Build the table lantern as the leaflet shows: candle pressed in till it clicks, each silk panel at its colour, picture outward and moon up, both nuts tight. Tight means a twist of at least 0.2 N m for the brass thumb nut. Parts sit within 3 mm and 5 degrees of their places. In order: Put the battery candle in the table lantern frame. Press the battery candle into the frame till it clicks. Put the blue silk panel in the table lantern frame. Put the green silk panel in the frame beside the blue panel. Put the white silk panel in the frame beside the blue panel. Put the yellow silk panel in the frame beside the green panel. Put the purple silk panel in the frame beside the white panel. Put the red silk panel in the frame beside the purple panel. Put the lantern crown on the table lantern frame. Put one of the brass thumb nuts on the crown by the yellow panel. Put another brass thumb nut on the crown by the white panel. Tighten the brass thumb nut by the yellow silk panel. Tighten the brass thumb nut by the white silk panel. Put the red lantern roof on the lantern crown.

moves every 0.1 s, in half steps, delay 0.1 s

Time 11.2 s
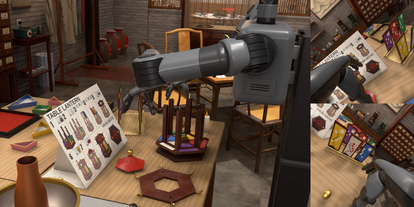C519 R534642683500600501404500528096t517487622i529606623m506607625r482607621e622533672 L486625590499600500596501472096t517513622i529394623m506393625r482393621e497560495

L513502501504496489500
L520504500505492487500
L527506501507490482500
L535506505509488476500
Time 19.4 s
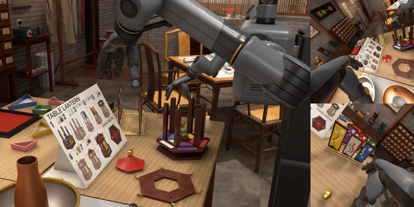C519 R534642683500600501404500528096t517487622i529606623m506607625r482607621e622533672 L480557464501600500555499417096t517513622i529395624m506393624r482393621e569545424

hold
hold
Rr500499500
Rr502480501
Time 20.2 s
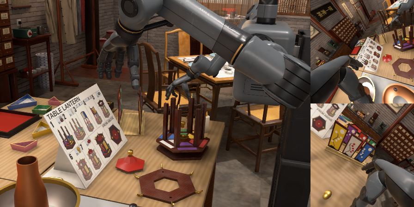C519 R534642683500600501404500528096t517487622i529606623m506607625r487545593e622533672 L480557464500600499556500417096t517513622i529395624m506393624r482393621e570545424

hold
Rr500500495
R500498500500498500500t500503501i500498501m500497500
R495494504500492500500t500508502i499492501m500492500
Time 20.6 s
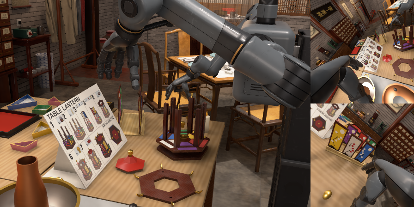C519 R534642683500600501404500528096t517487622i529606624m506607625r487540567e622533672 L480557464500600500556500417096t517513622i529395624m506393624r482393621e570545424

R492490508500482500500t500512502i499489501m500488500
R496488502500466500500t500511501i499488500m500488500
R506488493500452500500t500511500i499489500m500488500
R523492477498450501500t500509499i499488500m500488500
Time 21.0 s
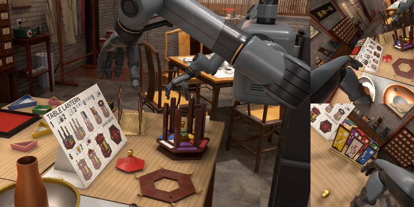C519 R533640683500600501400500509075t517500624i528592625m506593625r487540567e623534672 L480557464500600500556500417096t517513622i529395624m506393624r482393621e570545424

R540496465498452501500t500510500i499490500m500489500e544522490
R563498444500448500500t500504500i500495500m500495500e570532481
R586498421500444500500t500504500i500497500m500497500e590544467
R603498410499448498500t500503500m500498500e607546451
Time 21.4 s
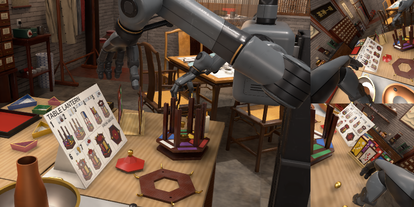C519 R543639674499600501404500471055t517510624i527581625m506582625r487540567e638541668 L480557464500600500556499417096t517513622i529395624m506393624r482393621e569545424

R607498406497454499500t500503500e609550435
R584500427497466499500t500506499i500496499m500496499r500500499e582540443
R545506459497482499500t500501500i500500499m500499500r500499500e542526466
R514508481i500501500m500501500r500499500e517522484
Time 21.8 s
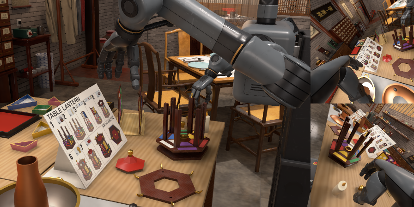C519 R563639657499600501417500444046t517515623i526578624m506578624r487540566e655549657 L481557464500600500555500417096t517513622i529395624m506393624r482393621e569545424

R499510494r500500501e506522493
Rr500501500e503514497
R500504500500500500500
hold
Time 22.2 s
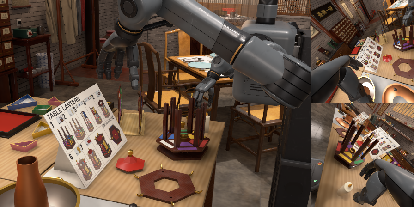C519 R563641656500600500418500443050t517513624i527580624m506580624r487540567e656552655 L480557465500600499556499417096t517513622i529395624m506393624r482393621e569545424

hold
R499502498
R502514495e502518495
R504530489e506536489
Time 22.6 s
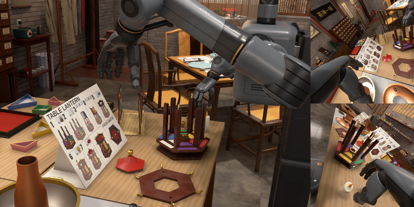C519 R564641656500600500418500443050t517513624i527580624m506580624r487541567e656553655 L480557464500600500556500417096t517513622i529395624m506393624r482393621e570545424

R508546483
R510554483
R508550488500498500500
R504542494
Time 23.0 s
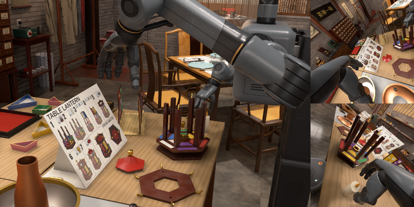C519 R565652653500600500418500443050t517513624i527580624m506580624r487541567e656561654 L480557464500600500556500417096t517513622i529395624m506393624r482393621e570545424

R501532497
R500522500
hold
R500502500
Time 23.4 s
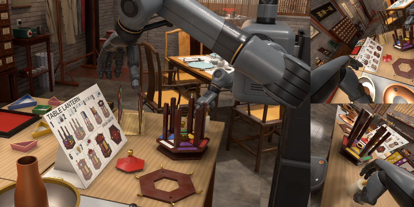C519 R566658652500600500418500443050t517513624i527580624m506580624r487541567e655564654 L480557464500600500556500417096t517513622i529395624m506393624r482393621e570545424

hold
hold
R500500500t500505500i500495500m500495500
hold
Rt500505500i500495500m500495500
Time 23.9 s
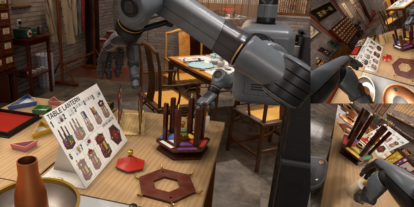C519 R566658652500600500418500443043t517516624i526576625m506576624r487541567e655564654 L480557464500600500556500417096t517513622i529395624m506393624r482393621e570545424

Rt500504500i500495500m500495500
Rt500504500i500495500m500495500
Rt500504500i500495500m500495500
Rt500505500i500496500m500495500
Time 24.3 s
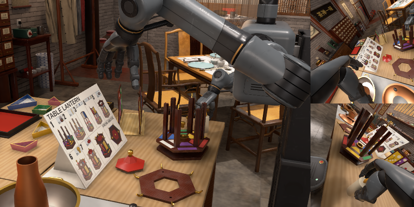C519 R566658652500600500418500443033t517521624i526570625m506570624r487541567e655564654 L480557464500600500556500417096t517513622i529395624m506393624r482393621e570545424

Rt500505500i500496500m500495500
Rt500505500i500496500m500495500
Rt500500499i500501500m500495500
Ri500501500m500495500
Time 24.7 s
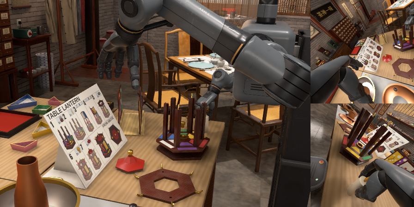C519 R566658652500600500418500443026t517523624i525568625m506565625r487541567e655564654 L480557464500600500556500417096t517513622i529395624m506393624r482393621e570545424

Rt501510498i500495499m500498499
Rt502525493i499488497m500492496r500500497
Rt502527492i499487496m500491495
Rt502527492i499486496m500489495r500500497
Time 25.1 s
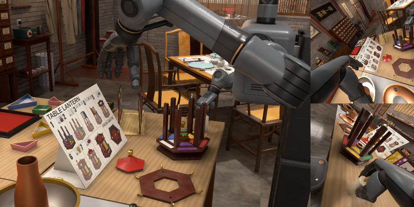C519 R566658652500600500418500443023t517526623i525567625m506564624r487541564e655564654 L480557464500600500556500417096t517513622i529395624m506393624r482393621e570545424

R499500503500502500500t503528491i499485496m500488495r500500497
R499494503r500500497
R498486501t504529489i499484495m500487494r500500497
R487472501500496500500r500500497
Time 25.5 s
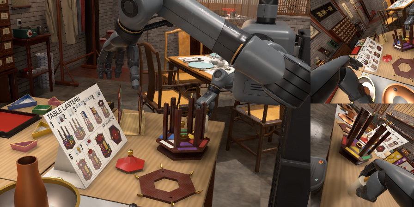C519 R565656653500600500418500443022t516527623i525567625m506563624r487541561e656563654 L480557464500600500556500417096t517513622i529395624m506393624r482393621e570545424

R468454503500490500500
R435442506500480500500t504526491m500490496r500501497
R401440504498468501500
R383440503500462500500t505528490i499482494m500489495
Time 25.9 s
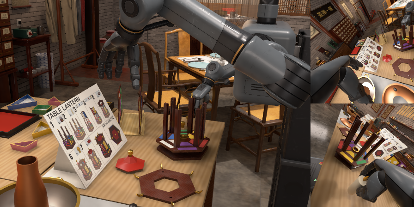C519 R553645653500600500427499432021t516527623i525568625m506563624r487542557e645560663 L481557464500600500556500417096t517513622i529395624m506393624r482393621e570545424

R385442502500460500500r500501499e393514555
R395442500500458500500t506533487i498480493m500486494e396526541
R403438492500458500500t506537484i498478492m500485493e395532530
R409434487501456502500
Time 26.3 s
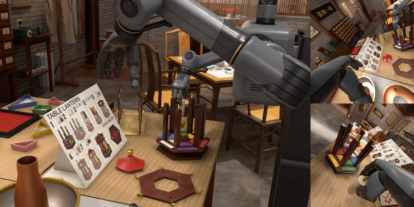C519 R530633653501600500451500413021t516527623i525568625m506562624r486543556e622565672 L480557464500600499556500417096t517513622i529395624m506393624r482393621e569545424

R418434481499456503500
R427434477500456500500
R438436472500456500500
R452436469501456502500
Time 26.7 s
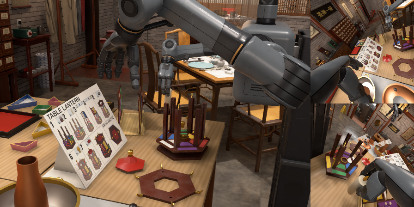C519 R514619648501600499482500402021t516528623i525568625m506562624r486543556e600569674 L480557464500600499556499417096t517513622i529395624m506393624r482393621e569545424

R465436465501456502500
R476436460500458500500
R485436456500458500500
R495436452500456500500
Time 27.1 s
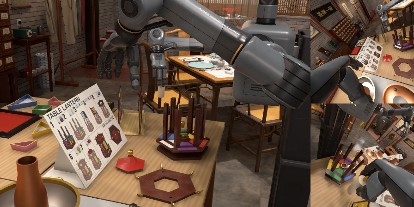C519 R509605639500600500514500401021t516528623i525568625m506562624r486543556e585568672 L480557464500600499556500417096t517513622i529395624m506393624r482393621e569545424

R506440447500456500500
R518446440500456500500t506533487i498479493m500487494e463480494
R529460437500456500500t505528490i498482494m500489495e474466500
R541476434500456500500e481468502
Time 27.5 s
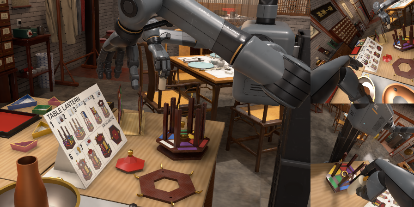C519 R512594627500600500546500411021t517527623i525568625m506562624r486543556e577563671 L480557464500600499556499417096t517513622i529395624m506393624r482393621e569545424

R552490429499458498500t505531488i498480493m500488495e487482499
R560498426497458499500t505535485i498478492m500486493e488486498
R569500422497458499500t506537484i498477492e488492497
R569500429500462500500
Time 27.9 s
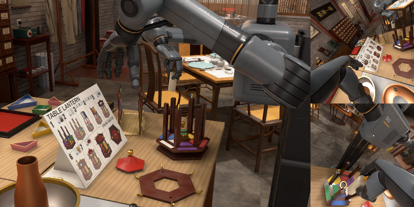C519 R524593611500600500572500430021t517528623i525568625m506562624r486543556e574560671 L480557464500600499556499417096t517513622i529395624m506393624r482393621e569545424

R555498446500474500500
R534498468497484499500
R516500487t505535486
Rt505531488i498479493m500488495
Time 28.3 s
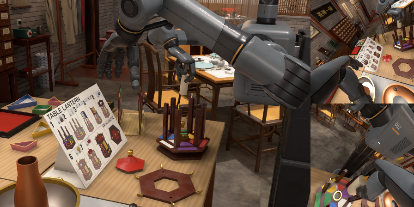C519 R533593603500600500581500441021t517528623i525568625m506562624r486543556e573561670 L480557464500600500556500417096t517513622i529395624m506393624r482393621e569545424

Rt504526491i499482494m500491496
hold
R501508497502500499500
R507532491508502499500
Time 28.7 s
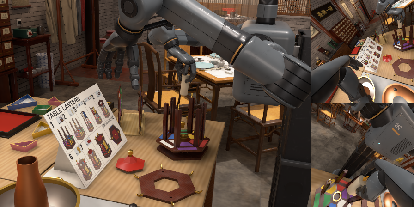C519 R533594603500600500581500441021t517527623i525568625m506562624r486543556e573561670 L480557464500600499556500417096t517513622i529395624m506393624r482393621e569545424

R511560486512504497500
R510586489510504498500t504528490m500490496
R506600493506502499500t505532488i498479493m500488495
R503606497t505535486i498478492m500487494
